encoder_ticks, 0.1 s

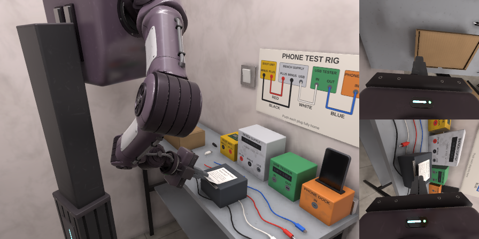R joints -51 41 -51 112 75 -7 -56, 172 -268 98, 77 -29 -57, 54 -20 82, 0. L joints 77 35 -101 82 -70 -8 -64, 505 185 148, 0 0 -100, -35 -94 0, 0. Torso joints 939. Base. Camera -369 -681 546, 69 64 -35, 67 -74 -5
1473,2512,1463,3326,2896,1966,1406,0,2926,2448,901,2979,1249,1959,1318,0,939,0,0,2048

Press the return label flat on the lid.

1474,2511,1465,3326,2896,1965,1407,0,2926,2448,901,2978,1249,1960,1318,0,939,0,0,2048
